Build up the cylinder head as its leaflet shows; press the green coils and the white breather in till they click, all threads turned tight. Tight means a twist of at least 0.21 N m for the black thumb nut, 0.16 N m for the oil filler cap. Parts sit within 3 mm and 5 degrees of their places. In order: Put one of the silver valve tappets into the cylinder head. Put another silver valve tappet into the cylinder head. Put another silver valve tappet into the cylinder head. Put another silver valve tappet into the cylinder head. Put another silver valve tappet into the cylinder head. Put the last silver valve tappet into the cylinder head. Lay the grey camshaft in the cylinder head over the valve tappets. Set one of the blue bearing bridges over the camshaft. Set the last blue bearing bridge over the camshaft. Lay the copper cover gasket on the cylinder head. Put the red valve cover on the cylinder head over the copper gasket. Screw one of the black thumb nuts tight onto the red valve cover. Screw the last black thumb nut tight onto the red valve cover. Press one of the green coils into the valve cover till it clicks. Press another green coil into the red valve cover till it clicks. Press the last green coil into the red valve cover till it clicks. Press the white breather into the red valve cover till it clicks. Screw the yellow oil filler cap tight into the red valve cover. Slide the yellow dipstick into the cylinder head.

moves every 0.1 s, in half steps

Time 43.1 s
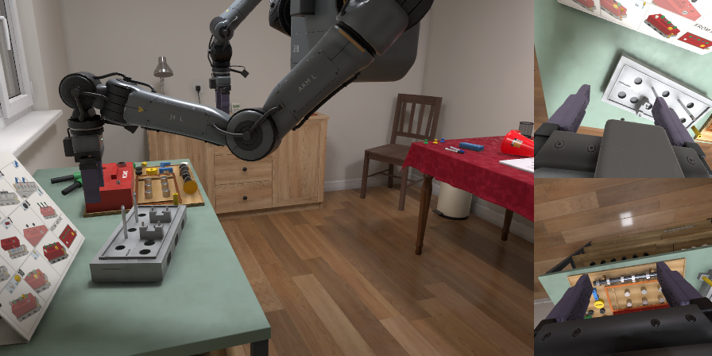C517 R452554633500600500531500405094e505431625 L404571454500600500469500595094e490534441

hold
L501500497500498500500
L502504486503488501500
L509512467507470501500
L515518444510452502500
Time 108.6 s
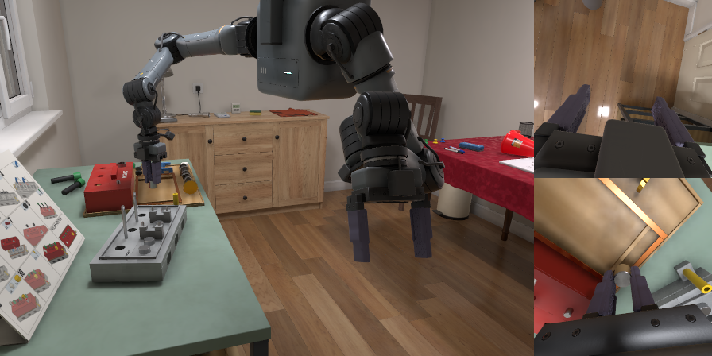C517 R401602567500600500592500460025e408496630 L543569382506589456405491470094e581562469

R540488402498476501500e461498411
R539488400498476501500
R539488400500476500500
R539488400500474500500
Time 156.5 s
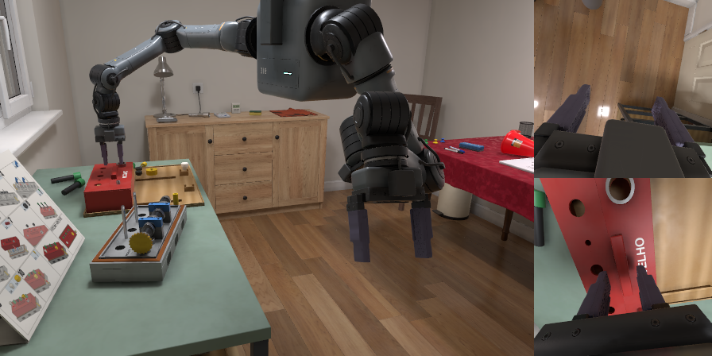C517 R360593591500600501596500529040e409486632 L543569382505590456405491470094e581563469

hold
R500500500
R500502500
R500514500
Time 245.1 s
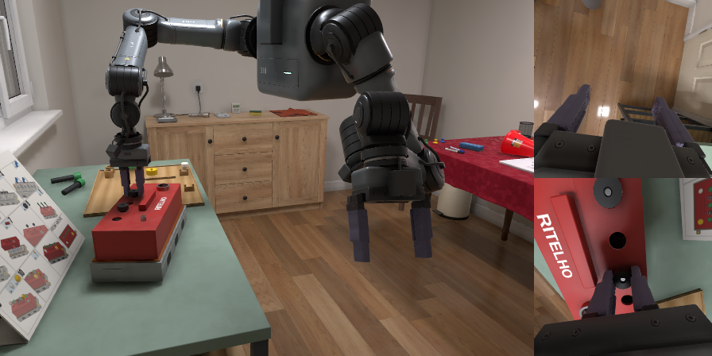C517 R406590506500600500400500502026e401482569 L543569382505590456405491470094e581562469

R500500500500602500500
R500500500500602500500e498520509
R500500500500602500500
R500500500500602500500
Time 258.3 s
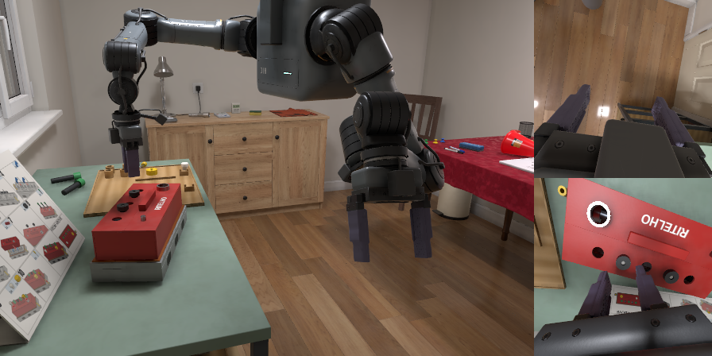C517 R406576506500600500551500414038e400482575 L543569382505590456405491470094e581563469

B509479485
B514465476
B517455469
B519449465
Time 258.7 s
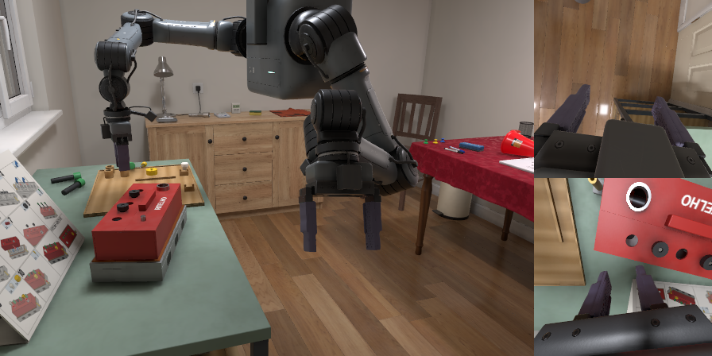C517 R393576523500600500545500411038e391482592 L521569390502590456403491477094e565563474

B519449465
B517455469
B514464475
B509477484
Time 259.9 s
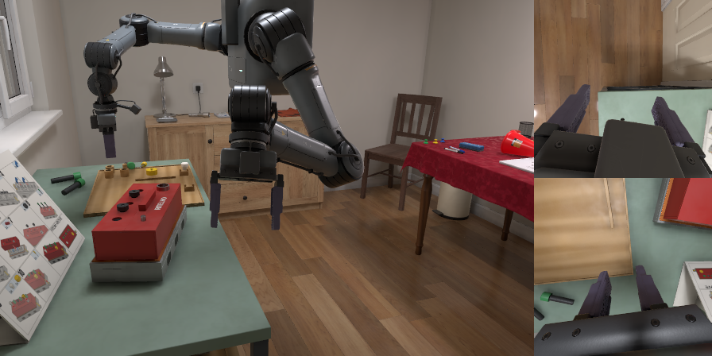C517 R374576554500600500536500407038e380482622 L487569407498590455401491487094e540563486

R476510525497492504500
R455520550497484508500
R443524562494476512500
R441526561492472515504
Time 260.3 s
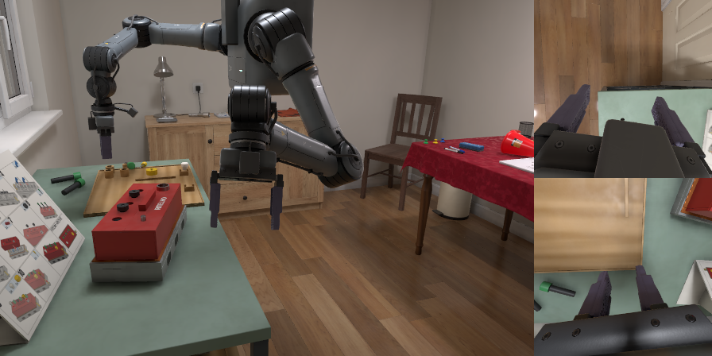C517 R365580563495600497546500411038e380483632 L487569408498590456401491488094e540563486

R440526564492470515500e512504576
R440526564492468515508e516500576
R439524562489470514500
R441526563488470512512
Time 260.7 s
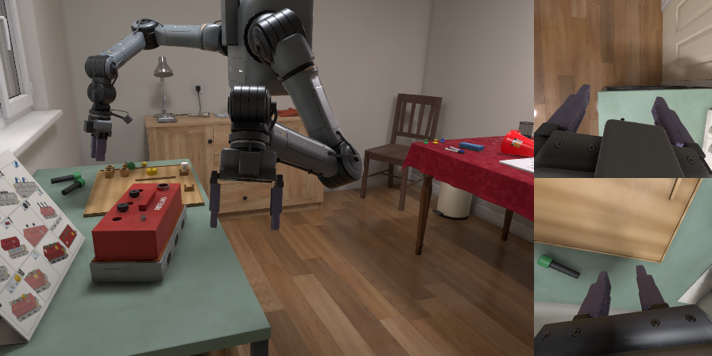C517 R352585577485598487565500424046e383484648 L487569408497590456401491487094e540563486

R441526563488468512500
R441526563486470513500
R441524561485470511500e524512555
R443524562485468511500e521510543
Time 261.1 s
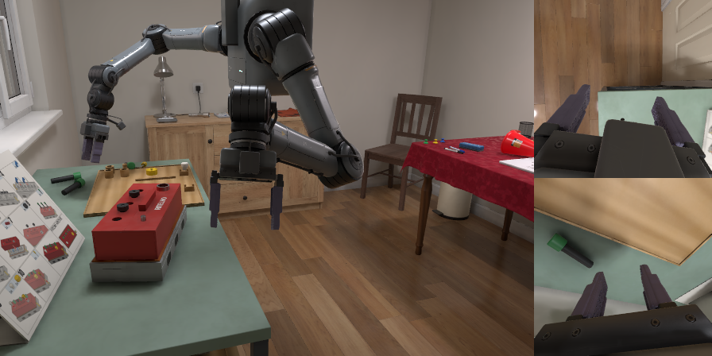C517 R339591591482595474581500442050e389488662 L487569408498590456401491488094e540563486

R442524561485468510500
R443526562485470510503
R443524562484470508500
R445526561486470507500
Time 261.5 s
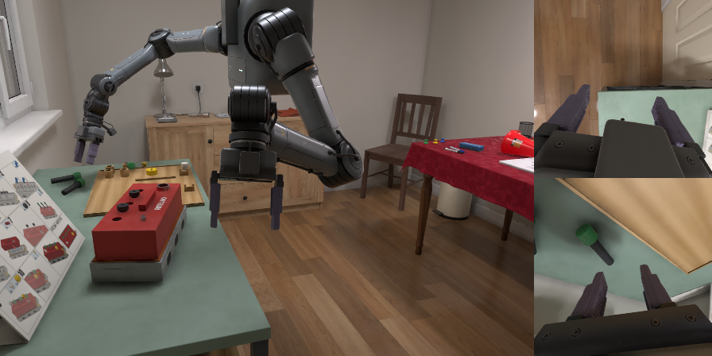C517 R326597605484589458593499463050e392493667 L487569408498590456401491487094e540563486

R450534553485470505500
R459540544485474505500
R476542529491484504500
R489540514496494502500
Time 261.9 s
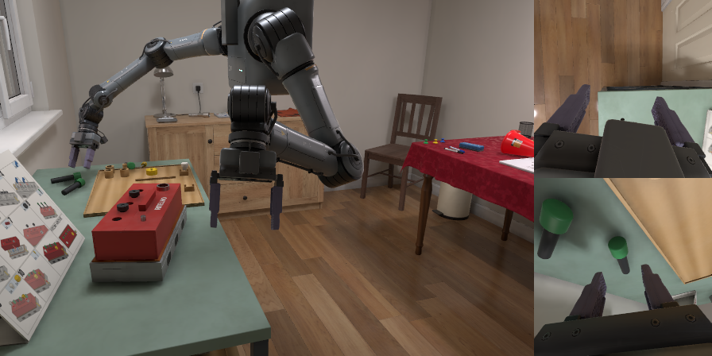C517 R317605615490584447598500481053e389502661 L487569408498589455401491487094e540563486

R495524503
R500508500500500500500
hold
hold
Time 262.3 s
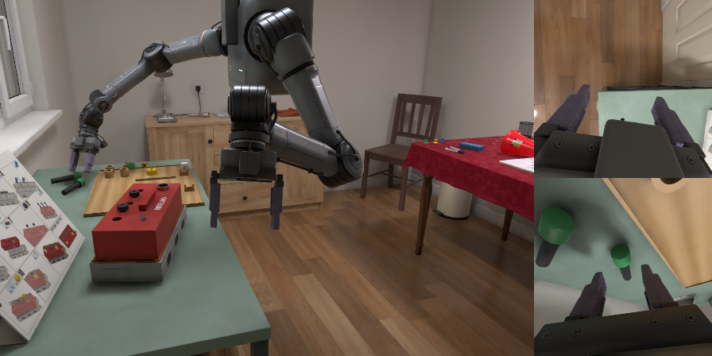C517 R317608615490584446598500482053e389504659 L487569408498589455401491488094e540563486

R498518496
R497534495
R500540496
R500540500
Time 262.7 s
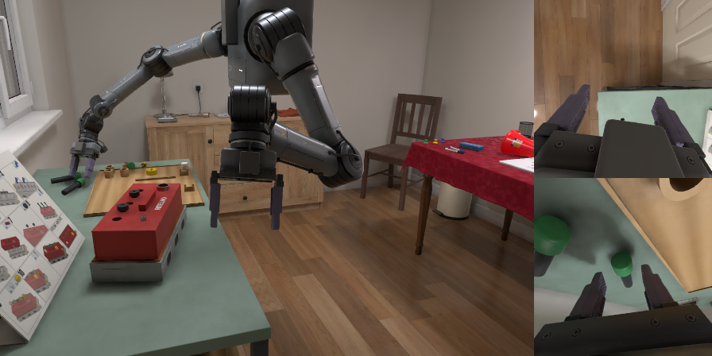C517 R316614614490584446598500482053e389509656 L487569408498589455401491487094e540563486

R500536500
R500530500
R500518500
hold
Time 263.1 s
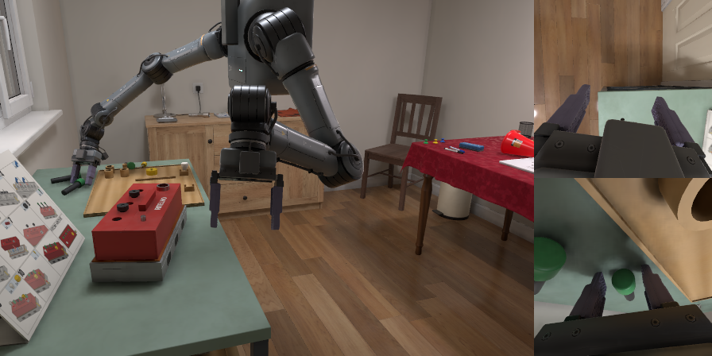C517 R317621614490584446598500482053e389515652 L487569408498589455401491487094e540563486

hold
R500500500500500500460
R500500500500500500460
R500500500500500500460
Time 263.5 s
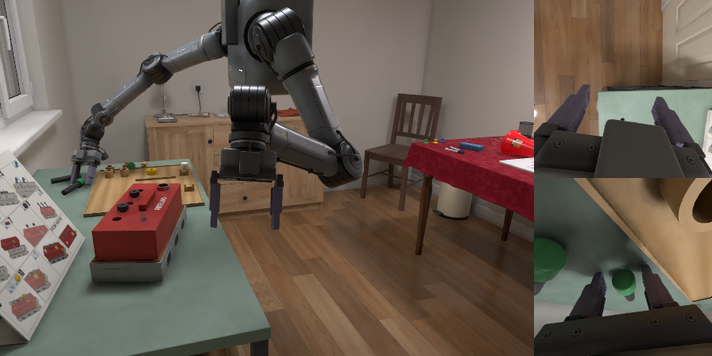C517 R316621615490584446598500482047e389515652 L487569408498590455401491487094e540563486

R500500500500500500460
R500500500500500500467
hold
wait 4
R501472497
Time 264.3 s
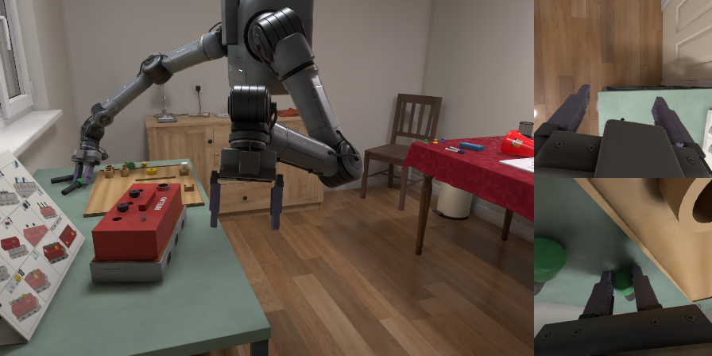C517 R316621615490584446598500482030e389515652 L487569408498590455401491487094e540563486

R504444494502498499500
R508432485506488499500
R520434473513478498500
R530444461517472499500
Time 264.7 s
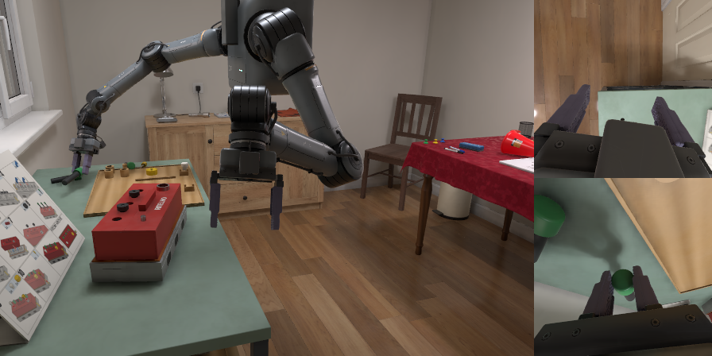C517 R319608611495587450600500490030e387502657 L487569408498590456401491487094e540563486

R535452457517468499500e489458485
R539460453517466499500e491472480
R540464448518468500500e487466473
R541470445519468502500
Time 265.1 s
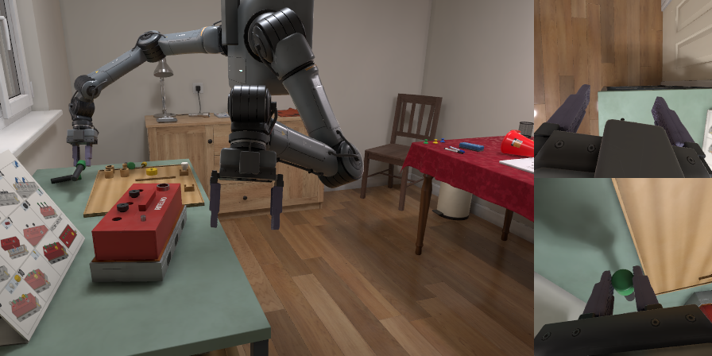C517 R327598601505593463599500515030e385493653 L487569408498589455401491487094e540562486

R540474445517468503500e486472467
R540476444516468506500e488476466
R540478444516468506500e489476459 Le500500500
R539480442516468506500e488474452
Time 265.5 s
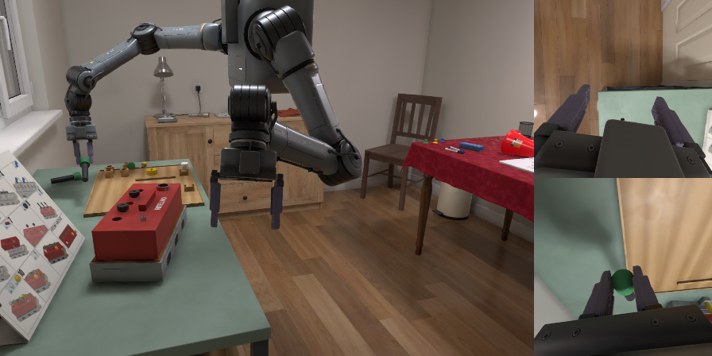C517 R336593588509597477592501539030e382487645 L487569408498590455401491488094e539562487

R541482443517468508500e490476451
R539478442516468510500e492472446
R537478443515468508500e493470443
R538480444513468509500e496474444
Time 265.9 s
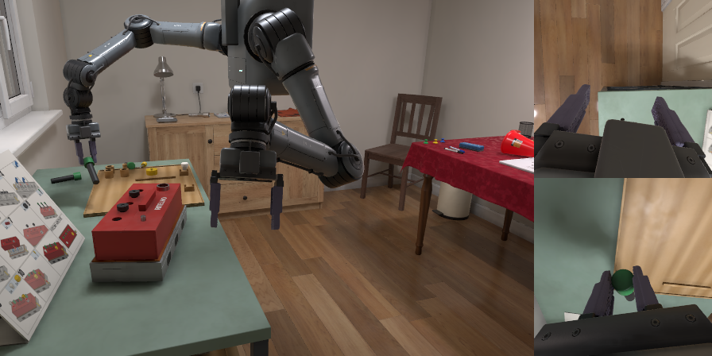C517 R344589577506599490581500558030e380481633 L487569408498589455401491487094e540563486

R537480443512468512500e499474441
R537480443512468512500
R536478441512468512500
R536478441511468515500
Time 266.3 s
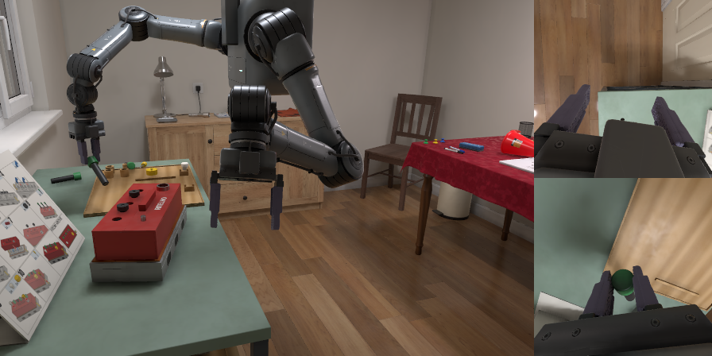C517 R353584563497600502562500579030e380475619 L487569408498590455401491487094e540563486

R536478441510468515500
R534480442509468514500
R533478440507468514500
R535478439506470517500e520474435
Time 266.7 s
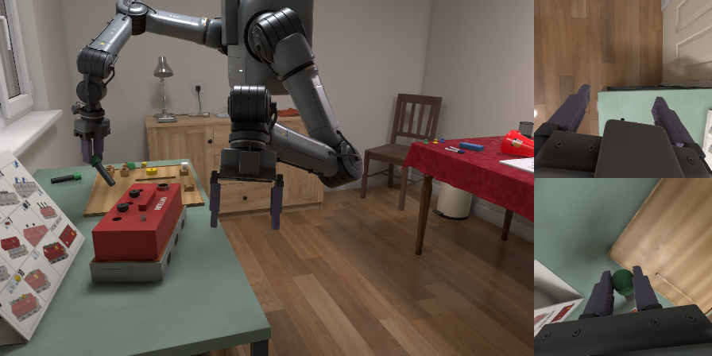C517 R361579549484598507540500592030e383471606 L487569408498589455401491487094e540563486

R535478439506470517500
R536478436506468517500
R534478437504468518500
R534478437501468517500
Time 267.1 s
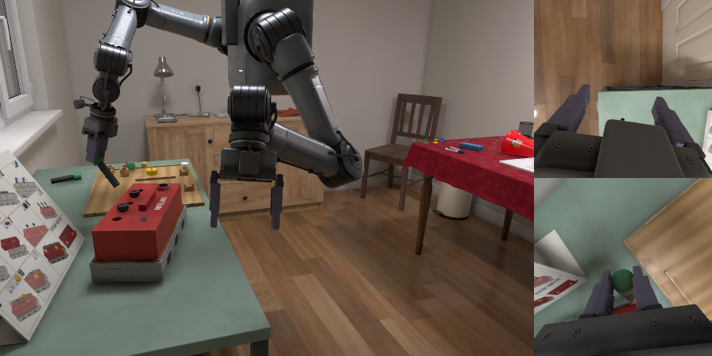C517 R369574535469595505517500599030e388466592 L487569408498589455401491487094e540563486

R534478437501468517500
R534476437501468517500e534478446
R537476434500468518500e534482451
R537478434498468519500e524500462
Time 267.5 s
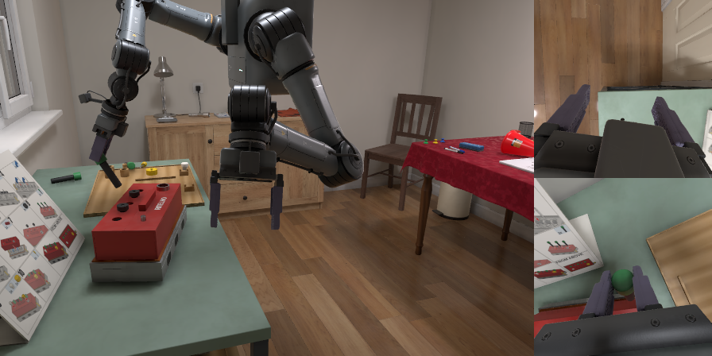C517 R377569521456590496492500600030e395462581 L487569408498589455401491487094e540562486

R535478435497468517500e519506466
R535476435495468518500e524498467
R537476434493468519500e521502470
R539478433492468517500e513512476
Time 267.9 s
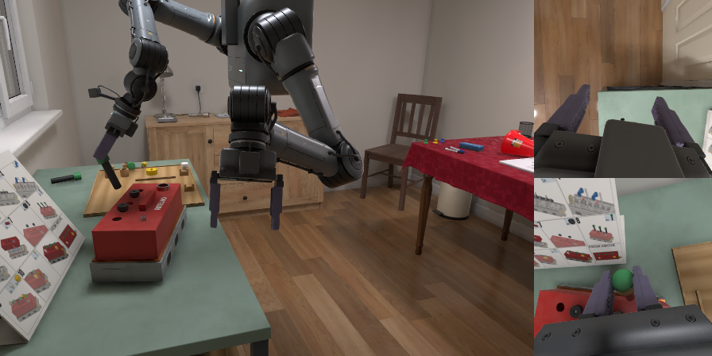C517 R386564506446582481467500595030e400463573 L487569408498590455401491487094e540563486

R537476434492468517500e507520481
R539476433492468517500e508518483
R539478433492468515500e505520487
R540476430489468514500e497528493
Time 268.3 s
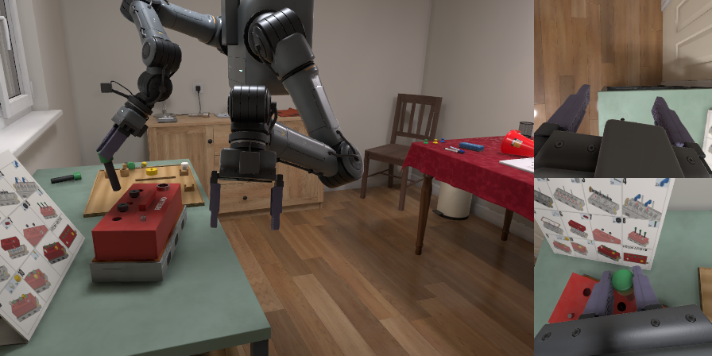C517 R394559491444574463445500584030e402467569 L487569408498590455401491487094e540563486

R541480432489468514500e490538498
R541486432486468513500e488544499
R543494433486468513500e487550502
R537508443489474510500e488556499
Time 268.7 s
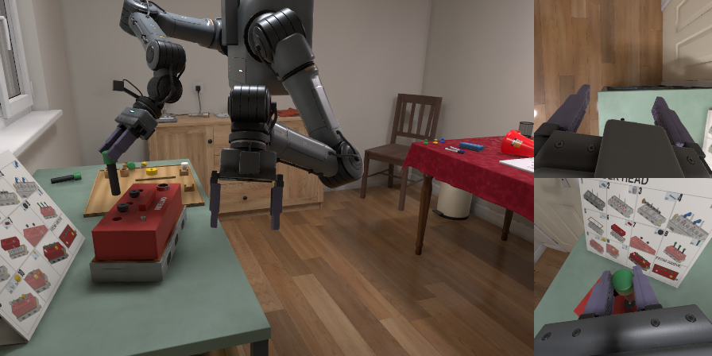C517 R404556476448564443426500568030e400477569 L487569408498590455401491487094e540563486

R529526453492482506500e492560497
R518538472495490503500e492560502
R506542490e492554506
R502528499e498530505
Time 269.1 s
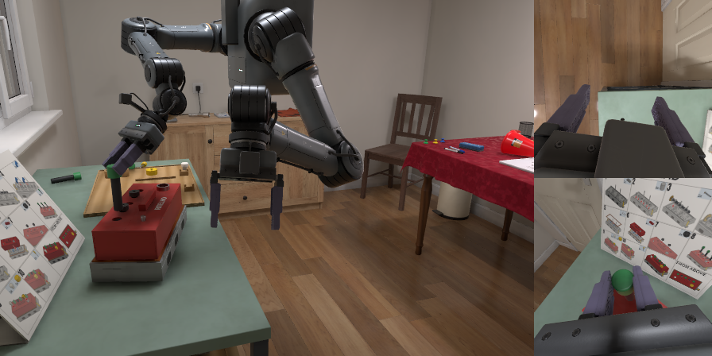C517 R408563469451560437421500561030e398489569 L487569408498590456401491487094e540563486

Re501508502
R500500500
hold
hold
hold
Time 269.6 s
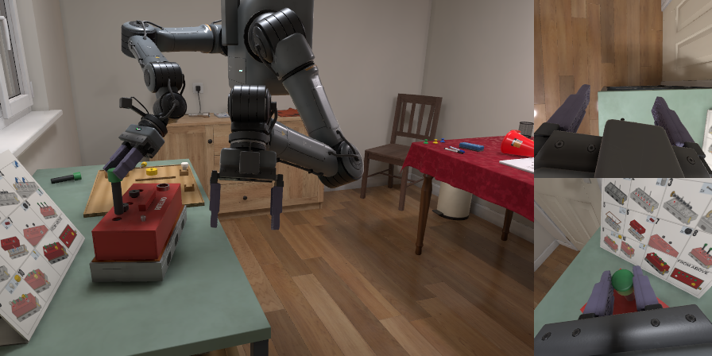C517 R408564469451560436421500561030e398490569 L487569408498590455401491487094e540563486

R495504494e498508501
R490510487e498516501
R493514490499500498500e497520504
R499516498e496522506
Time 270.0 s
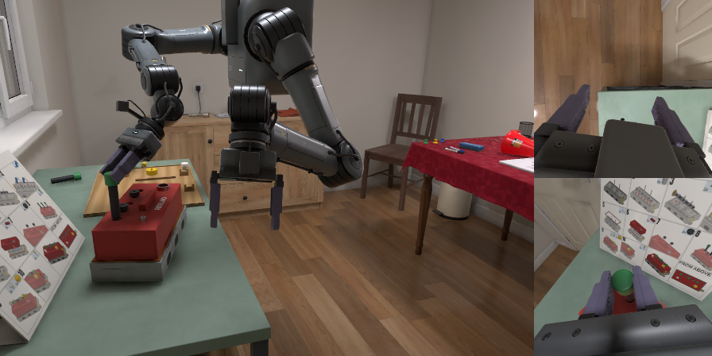C517 R406566467451560437421501561030e398493570 L487569408498590455401491487094e540563486

R501518502
R500516500
R500510500
hold
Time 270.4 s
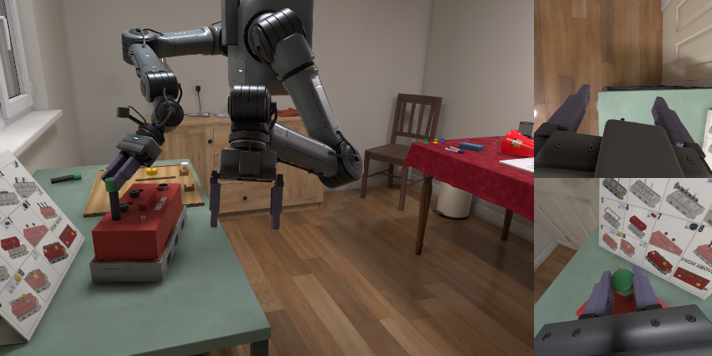C517 R407570467452560436421501561030e398496570 L487569408498589455401491487094e540563486

R500500500
hold
R500502500
R500516500e498520505
R500532500e497534508
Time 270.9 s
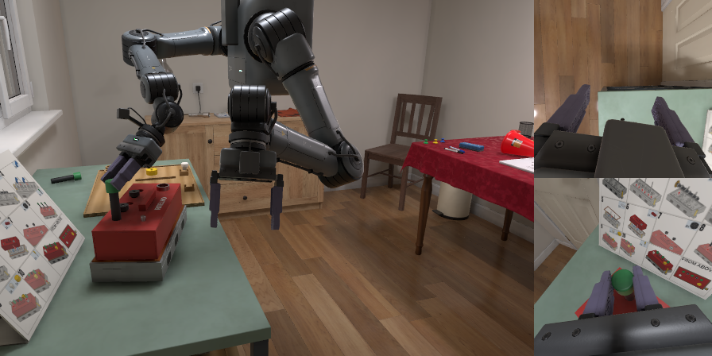C517 R407571467452560436421501561030e398498570 L487569408498589455401491487094e540563486

R500540500e502530504
R500542500e505530502
R500542500e503538507
R500544500e504532505
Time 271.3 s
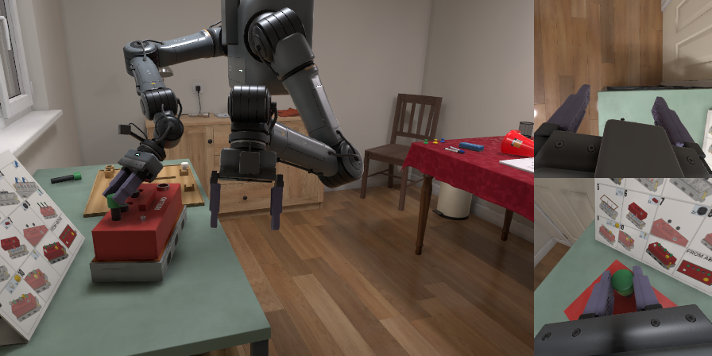C517 R407581467452560437421501561030e399505571 L487569408498590455401491487094e540563486

R500538500e506530504
R500532500e502528508
R499528503e504518503
R500522500e504508498
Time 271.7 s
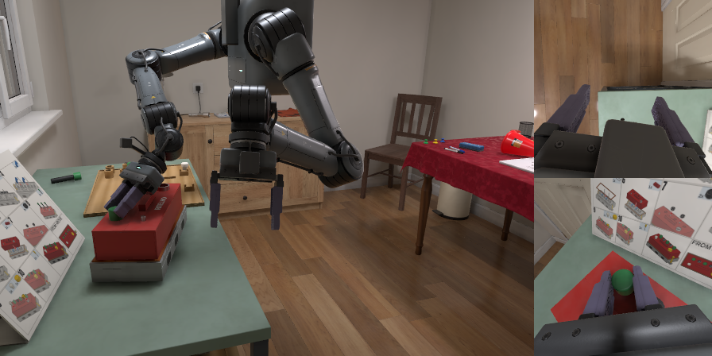C517 R407587467451559436421501561030e400511572 L487569408498590455401491487094e540563486

R501526502e506516499
R500532500e505520502
R498534501e506518499
hold
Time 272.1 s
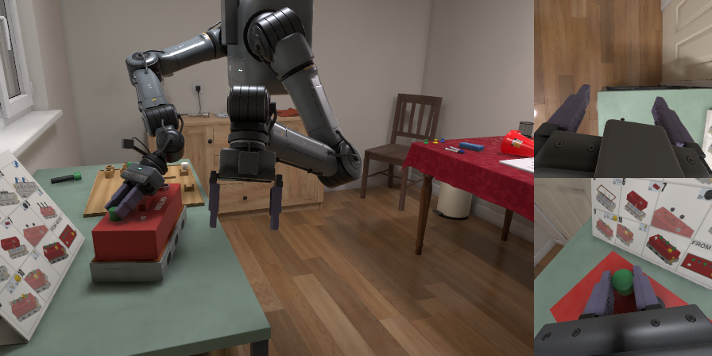C517 R407588467450558435421501561030e400512573 L487569408497590455401491488094e540563486

hold
hold
R498524501
R498514501
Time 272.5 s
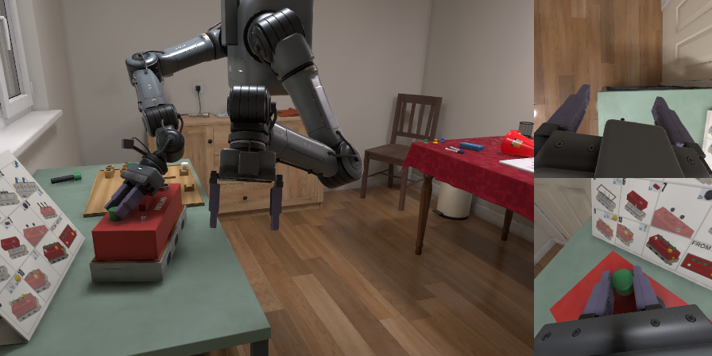C517 R407588467451559436421501561030e400512573 L487569407498589455401491487094e540563486

R498506501
R500498500
R500496500
hold
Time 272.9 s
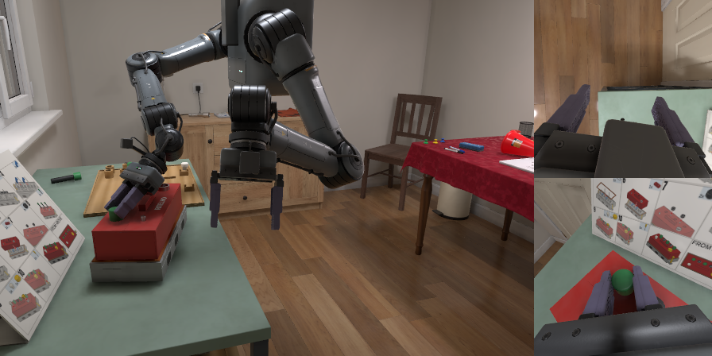C517 R407588467451560436421501561030e400513573 L487569408498590455401491487094e540563486

hold
R498496501500500500512
hold
hold
hold
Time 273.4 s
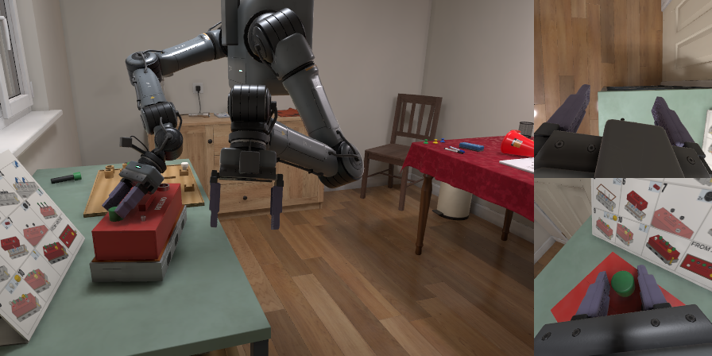C517 R406587467451560436421501561042e400512573 L487569408498589455401491488094e540563486

hold
R503502501
hold
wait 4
R500502500
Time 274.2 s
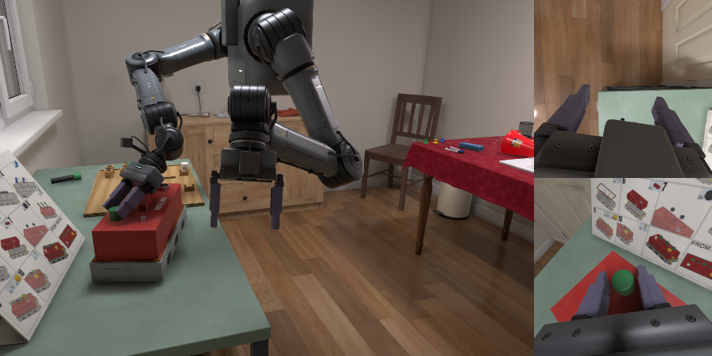C517 R407587467451560436421501561042e400512573 L487569408498590455401491487094e540563486

hold
hold
hold
R500476500
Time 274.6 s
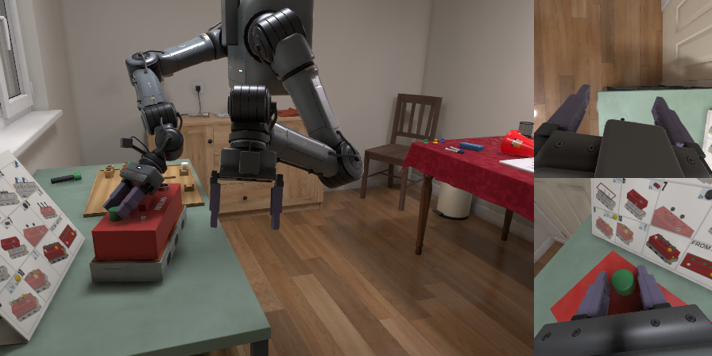C517 R407587467451560436421501561042e400512573 L487569408498590455401491487094e540563486

R499452503
R492448511
R485462525
R469480550501502497500
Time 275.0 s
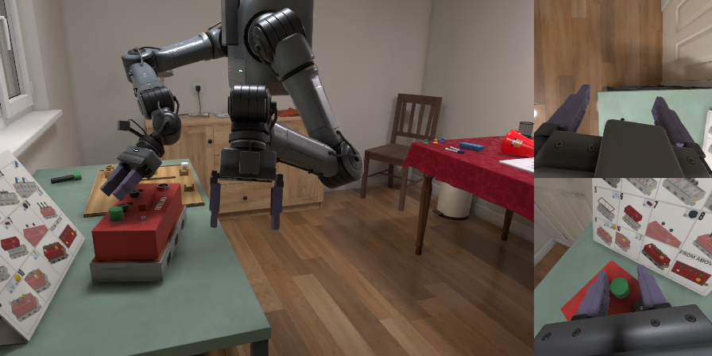C517 R404577472452560436421501561042e396510577 L487569407498590455401491488094e540563486

R455494572503504496500
R446506587505506497500
R444514593505506497500
R444516593505506496500
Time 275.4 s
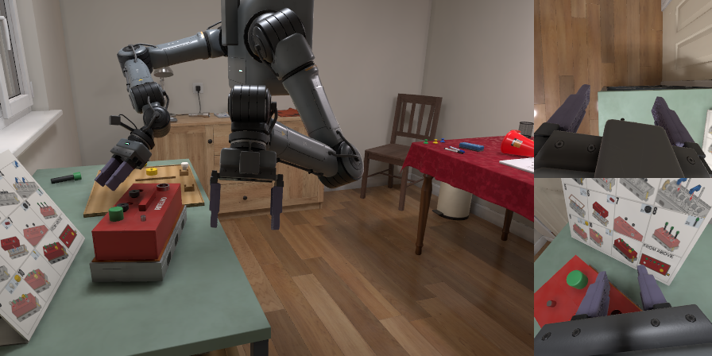C517 R392578491450563441424501565042e387507594 L487569408498590456401491488094e540563486

R443516594505506496500
R443516594505508496500
R443514594505508496503
R444516593505506496500
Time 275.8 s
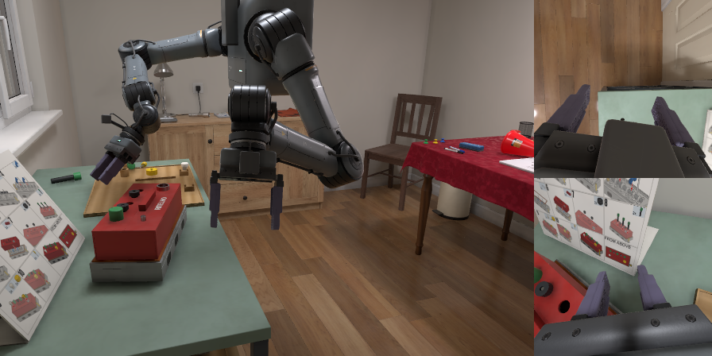C517 R380582512450567445427501569042e381503613 L487569408498590456401491488094e540563486

R443516594505506497504e489474585
R443516595505506496500e497470581
R443514594505506496500
R443514594505506496500
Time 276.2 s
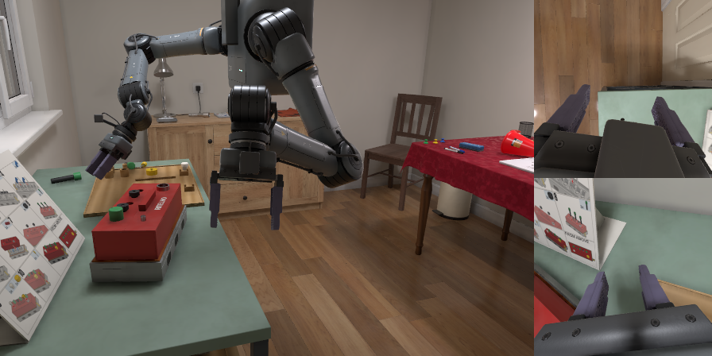C517 R367585533449570450430501572046e380498632 L487569408497590456401491488094e539563486

R444514593505506496503
R443516595505506496500
R443516594503506496500e520488575
R443514594503508496500
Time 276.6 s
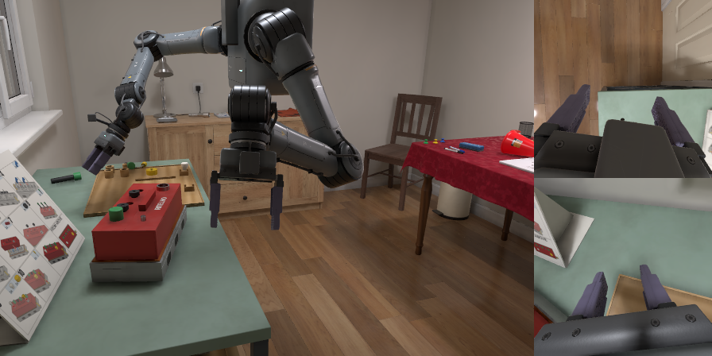C517 R354589554449573455434501575049e384495650 L487569408498590456401491488094e540563486

R445514595505508496503e531508574
R445514595505506496500
R443516595505506496500
R443514594505506496500
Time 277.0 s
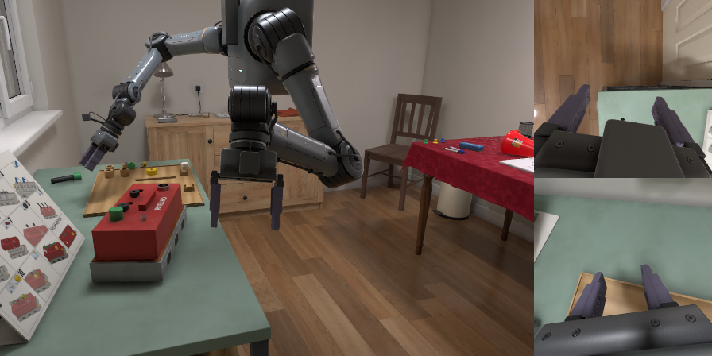C517 R341592576450577460438500578052e390495664 L487569408498590456401491488094e540563486

R443514594503506496500
R444514593503506496500
R445516595505508496500e525508535
R443514594505508496500e518504525
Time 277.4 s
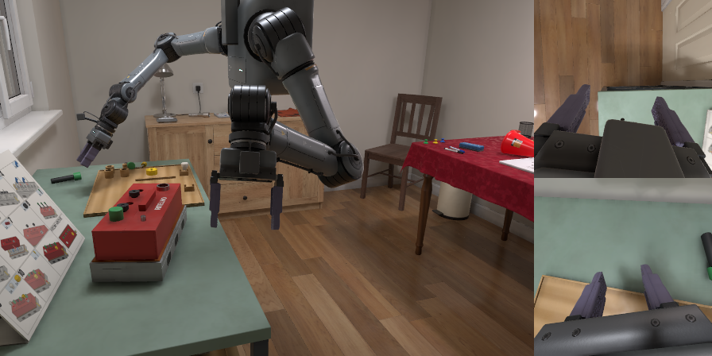C517 R329595597450579464442500582052e396496673 L487569408498590455401491488094e540562486

R443516595505506496500e512500516
R443514594503506496500
R445514595502506495500
R444514593504506494500
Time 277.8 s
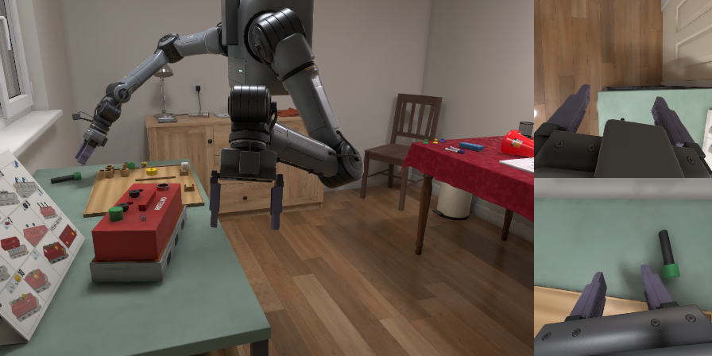C517 R316598618452582468446501584052e398496676 L487569408498590455401491487094e540563486

R444516591505506496500
R450522581503506496500
R460532570503506496500
R475538545
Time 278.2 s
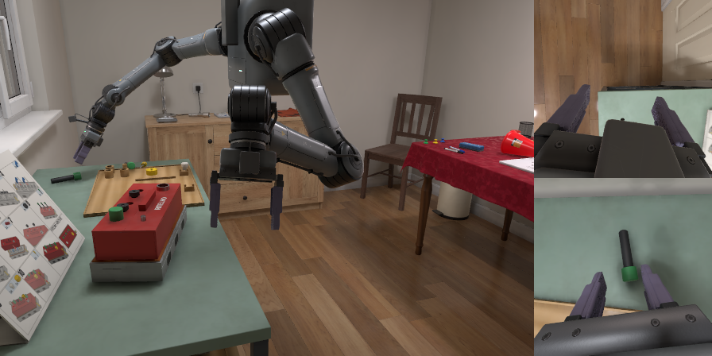C517 R306604635453584472449501586052e397499674 L487569408498590455401491487094e540563486

R487540519
R496526506
hold
hold
